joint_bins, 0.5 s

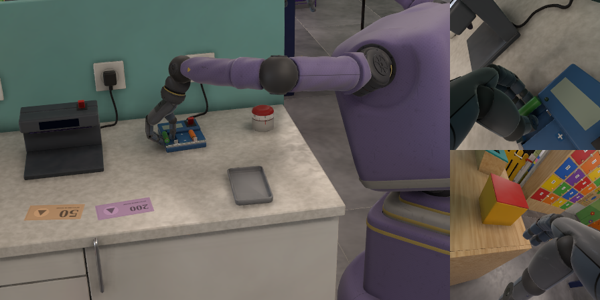R joints 141 7 -74 99 -92 105 -89, 479 31 263, 0 0 -100, 100 0 0, 83, tips 17 -11 104, 26 92 107, 7 92 107. L joints -17 109 26 87 86 -67 58, 569 575 30, -16 -18 -97, -66 -71 24, 16, tips 16 -25 105, 26 -57 106, 7 -57 106. Torso joints 124. Camera -618 1953 915, 52 -72 -46, -82 -57 -3

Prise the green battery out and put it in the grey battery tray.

128 128 128 128 128 128 128 255 128 128 128 128 128 128 128 128 128 156 105 114 172 59 124 170 46 128 131 129 128 126 129 128 128 128 128
